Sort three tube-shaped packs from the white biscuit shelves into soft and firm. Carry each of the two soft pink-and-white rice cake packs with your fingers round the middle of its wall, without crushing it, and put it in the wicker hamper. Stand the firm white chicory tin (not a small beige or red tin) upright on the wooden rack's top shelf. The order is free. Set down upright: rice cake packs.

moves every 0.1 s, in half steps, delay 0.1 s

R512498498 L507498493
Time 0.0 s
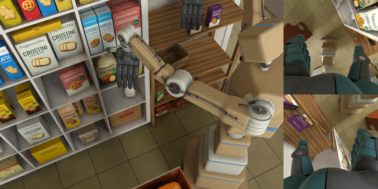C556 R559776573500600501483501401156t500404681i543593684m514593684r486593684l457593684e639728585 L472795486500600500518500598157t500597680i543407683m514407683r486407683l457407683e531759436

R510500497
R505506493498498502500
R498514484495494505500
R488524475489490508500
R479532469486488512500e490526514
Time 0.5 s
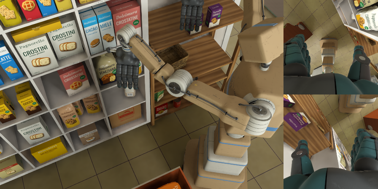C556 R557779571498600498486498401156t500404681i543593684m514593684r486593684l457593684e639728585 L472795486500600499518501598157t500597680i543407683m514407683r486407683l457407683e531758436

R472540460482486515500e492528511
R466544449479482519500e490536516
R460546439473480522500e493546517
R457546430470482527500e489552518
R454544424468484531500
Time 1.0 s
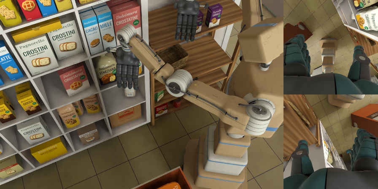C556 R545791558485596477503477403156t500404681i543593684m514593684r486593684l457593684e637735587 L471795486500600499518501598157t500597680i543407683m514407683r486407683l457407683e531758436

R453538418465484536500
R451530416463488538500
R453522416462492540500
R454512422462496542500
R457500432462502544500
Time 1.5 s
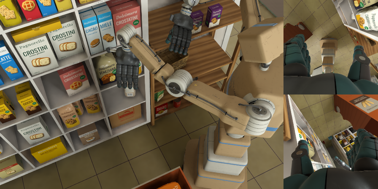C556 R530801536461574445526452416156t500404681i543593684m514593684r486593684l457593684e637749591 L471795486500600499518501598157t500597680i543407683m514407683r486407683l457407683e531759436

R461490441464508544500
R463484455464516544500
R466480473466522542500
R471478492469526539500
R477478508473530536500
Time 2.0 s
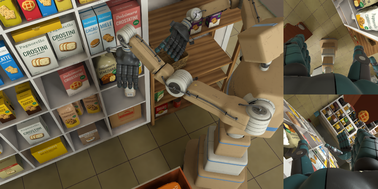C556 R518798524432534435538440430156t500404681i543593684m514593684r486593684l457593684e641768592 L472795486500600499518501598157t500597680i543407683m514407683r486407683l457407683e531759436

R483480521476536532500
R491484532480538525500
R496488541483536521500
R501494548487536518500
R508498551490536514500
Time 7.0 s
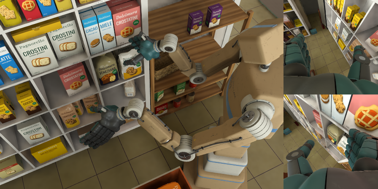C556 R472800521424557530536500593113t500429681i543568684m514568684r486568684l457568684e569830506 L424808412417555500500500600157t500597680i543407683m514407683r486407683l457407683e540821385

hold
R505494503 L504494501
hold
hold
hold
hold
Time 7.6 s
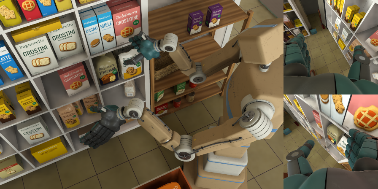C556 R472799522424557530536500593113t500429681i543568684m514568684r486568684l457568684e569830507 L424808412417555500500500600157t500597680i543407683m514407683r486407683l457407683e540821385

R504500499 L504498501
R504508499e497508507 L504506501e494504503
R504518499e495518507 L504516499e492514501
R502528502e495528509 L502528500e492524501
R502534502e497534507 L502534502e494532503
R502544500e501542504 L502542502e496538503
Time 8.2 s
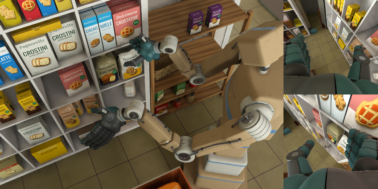C556 R472804522424557530536500593113t500429681i543568684m514568684r486568684l457568684e569834507 L424812412417556500500500600157t500597680i543407683m514407683r486407683l457407683e540825385

R504550499e504548501 L504550501e498542502
R504548499e503546504 L504548499e498542502
R504540499e499542506 L504540499e496538503
R502538502e495538507 L504536501e492534503
R502538502e497538509 L502538502e494536503
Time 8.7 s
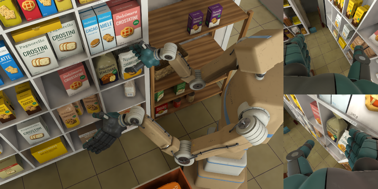C556 R472817522423557529536500593113t500429681i543568684m514568684r486568684l457568684e570847506 L424825412417555500500500600157t500597680i543407683m514407683r486407683l457407683e540838385

R502536502e495538509 L502536502e492534503
R504538499e495540507 L504536501e492536501
R504540499e495542507 L504538499e492538501
R502542500e497542507 L502540500e494538501
R502538500e495538507 L502538502e492536503
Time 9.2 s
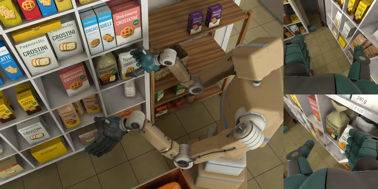C556 R472828522423557529536500593113t500429681i543568684m514568684r486568684l457568684e569858506 L425837412417556500500500600157t500597680i543407683m514407683r486407683l457407683e540850385

R504540499e495540507 L502538502e494536503
R504540501e497542507 L504540501e494538501
R502540502e497540507 L504540499e494538501
R502538500e495540507 L504538499e494536501
R502538500e495540507 L502536500e492536501
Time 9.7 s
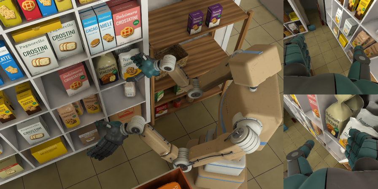C556 R472840522423557530536500593113t500429681i543568684m514568684r486568684l457568684e569870506 L425848412417556500500500600157t500597680i543407683m514407683r486407683l457407683e540861385

R504540499e495540507 L502538502e492538501
R504540501e495542507 L502538502e492538501
R502538500e495540507 L504538501e492538501
R502536500e493538507 L504536499e492536501
R502536500e493540509 L502536500e492538501
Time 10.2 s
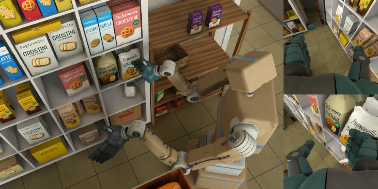C556 R472852522423557530536500593113t500429681i543568684m514568684r486568684l457568684e569882506 L424860412417556500500500600157t500597680i543407683m514407683r486407683l457407683e539873385

R504532501e490538512 L502532500e488536502
R502524502e486532512 L502524502e486530500
R502514500e489520510 L504512501e490518501
hold
hold
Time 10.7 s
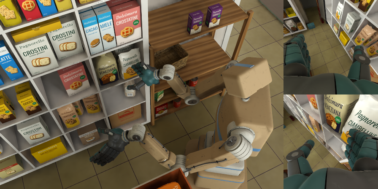C556 R472860522424557530536500593113t500429681i543568684m514568684r486568684l457568684e566891507 L424868412417556500500500600157t500597680i543407683m514407683r486407683l457407683e538883384

hold
hold
hold
hold
R504502499 L502502502
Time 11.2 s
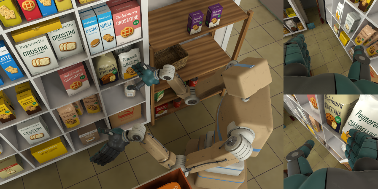C556 R472860522423557529536500593113t500429681i543568684m514568684r486568684l457568684e566891507 L425868412417556500500500600157t500597680i543407683m514407683r486407683l457407683e538883385

R504510499e499512506 L502510502e496508503
R502520500e495524509 L502520500e494520501
R502530502e493532509 L502530500e492530501
R502536502e495540507 L502536500500500500500e494536501
R502546500e499546504 L502546502e496544501
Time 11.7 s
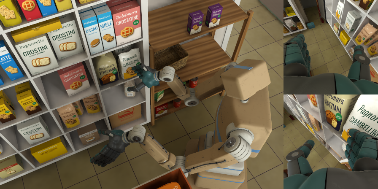C556 R472865522424557529536500593113t500429681i543568684m514568684r486568684l457568684e566896507 L424873412417556500500500600157t500597680i543407683m514407683r486407683l457407683e537888384

R502554500e502550502 L502552502e498548502
R502552500500500500500e500550502 L502550502e498548502
R502542500e495544507 L504542499e494544501
R502536500e493542507 L504536499e492540499
R504538501e493542507 L502538500e492540501
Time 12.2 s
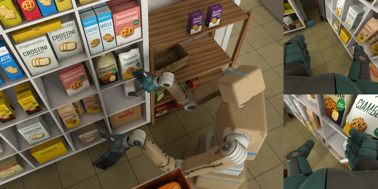C556 R472879522424557529536500593113t500429681i543568684m514568684r486568684l457568684e567909507 L424887412417556500500500600157t500597680i543407683m514407683r486407683l457407683e537901384

R502538502e493542507 L502538502e490540501
R502540500e493544507 L502540502e490542501
R502542500e493544507 L502540500e490542500
R502542500e495546507 L502542500e492544499
R502538500500500500500e491542507 L502538500500500500500e490542500
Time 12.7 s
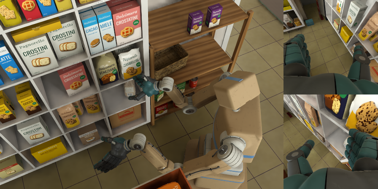C556 R472890522424558529536500593113t500429681i543568684m514568684r486568684l457568684e565922507 L424898412417556500500500600157t500597680i543407683m514407683r486407683l457407683e536914384

R502538500e491544507 L502538500e490542500
R502540502e493544507 L502538502e490542500
R502540502e493544507 L502538502e492544501
R502538500e493544505 L502538502e490542501
R502538500e491544505 L502538500e490542500
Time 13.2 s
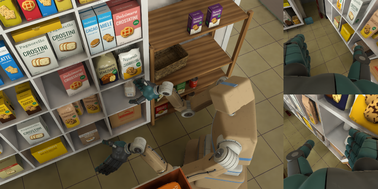C556 R472902522424558529536500593113t500429681i543568684m514568684r486568684l457568684e564934507 L424910412417556500500500600157t500597680i543407683m514407683r486407683l457407683e534927383

R502538500e491544505 L502538500e490544500
R502538502e491544507 L502536502e490544500
R502538502e491544507 L502536502e490544500
R504538499e491544505 L502536500e490544500
R504536499e489544506 L502534500e488544498
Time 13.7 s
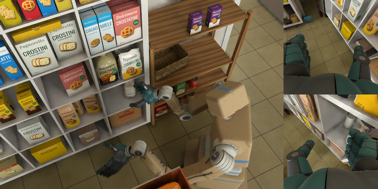C556 R472913522424558529536500593113t500429681i543568684m514568684r486568684l457568684e561947508 L424921412417556500500500600157t500597680i543407683m514407683r486407683l457407683e532939382

R502528500e483540511 L502526500e486540498
R502520502e480534513 L504520501e484534498
R502510500e487520510 L502508502e488520500
R502500500500500502500e497508505 L502498500
R504494499
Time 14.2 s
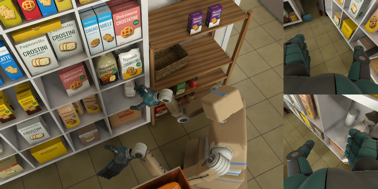C556 R472921522424558529536500593113t500429681i543568684m514568684r486568684l457568684e557956509 L425929412417556500500500600157t500597680i543407683m514407683r486407683l457407683e529949381

hold
hold
L502500502
R500500502
R497506509500508498500
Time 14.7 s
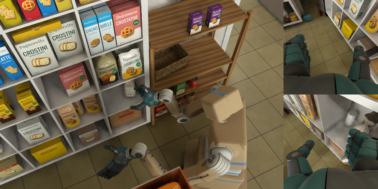C556 R473920522423557529536500593113t500429681i543568684m514568684r486568684l457568684e558956509 L425928412417556500500500600157t500597680i543407683m514407683r486407683l457407683e529949381

R493514519498516498500
R486522526498524498500
R483528533498530498500
R481530535498534498500
R481532535498536498500
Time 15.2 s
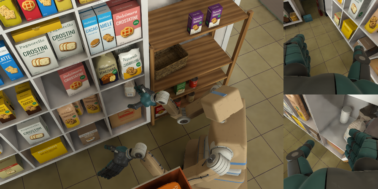C556 R470925527430559541551501586113t500429681i543568684m514568684r486568684l457568684e558956506 L425928412417556500500500600157t500597680i543407683m514407683r486407683l457407683e529949381

R483534535500536498500
R483532535500536500500
R483532535500536500500
R481534535502536500500
R483536535502536500500
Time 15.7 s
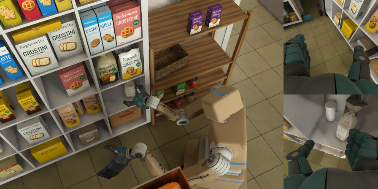C556 R465935537448560561576501565113t500429681i543568684m514568684r486568684l457568684e555954504 L425928412417556500500500600157t500597680i543407683m514407683r486407683l457407683e529949381

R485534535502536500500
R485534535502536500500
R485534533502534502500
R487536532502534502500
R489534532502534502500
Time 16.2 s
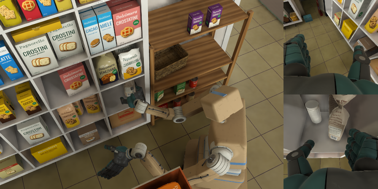C556 R460945547472559576594499535113t500429681i543568684m514568684r486568684l457568684e549948506 L425929412417556500500500600157t500597680i543407683m514407683r486407683l457407683e529949381

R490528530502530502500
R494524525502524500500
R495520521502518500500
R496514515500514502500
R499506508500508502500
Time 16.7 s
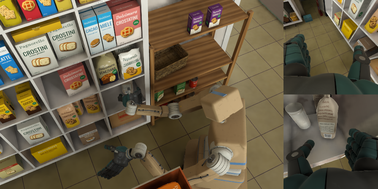C556 R457954554493556582600499509113t500429681i543568684m514568684r486568684l457568684e541940509 L425929412417556500500500600157t500597680i543407683m514407683r486407683l457407683e529949381

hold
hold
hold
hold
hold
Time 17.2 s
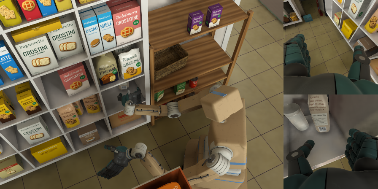C556 R457955555495556583600500506113t500429681i543568684m514568684r486568684l457568684e540938509 L425929412417556500500500600157t500597680i543407683m514407683r486407683l457407683e529949381

hold
R493496519t500503500i500496500m500496500r500496500l500496500
R482498541500498500500
R472498559502496500500
R468498570502494500500t500501500i500499500m500499500r500499500l500499500
R464496580502492502500t500506500i500498500m500498500r500498500l500498500
R464498586502492502500t500499500i500499500m500499500r500499500l500499500
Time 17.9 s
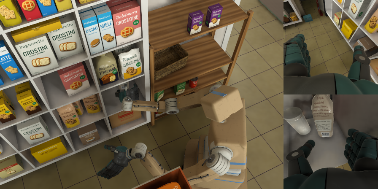C556 R451955567494555583600499508108t500431681i543564684m514564684r486564684l457564684e537933516 L425929412417556500500500600157t500597680i543407683m514407683r486407683l457407683e529949381

R473498587500492502500t500504500i500498500m500498500r500498500l500498500
R482496584500492502500t500500499i500501500m500501500r500501500l500501500
R491494574502494502500
R493494564502494502500i500501500m500501500r500501500l500501500
R496494551
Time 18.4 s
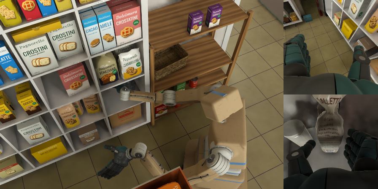C556 R443956589489554584599499513105t500433680i543564684m514564684r486564684l457564684e534924527 L425929412417556500500500600157t500597680i543407683m514407683r486407683l457407683e529949381

R500496538500496502500
R503496520
hold
hold
R506494497
